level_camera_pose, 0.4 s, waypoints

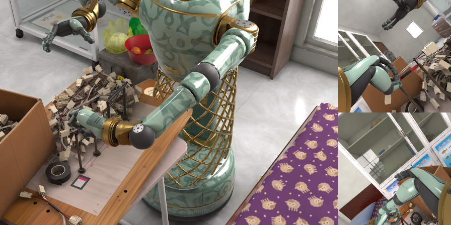R -220 532 883, 32 4 -95, -95 -3 -32, 81, tips 13 -10 103, 18 89 104, 3 90 105. L -205 699 765, -56 76 33, 72 64 -26, 0, tips 15 -32 90, 18 -43 91, 5 -37 53. Camera 855, 2 64 77, 100 -2 0
R445633471532504405405497468081t500500500i500500500m500500500 L449675441444576533572564474000t500500500i500500500m500500500

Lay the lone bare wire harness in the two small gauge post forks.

R445633471532504405405496468081 L449675441444576533572564474008t500509500i500488500m500501503
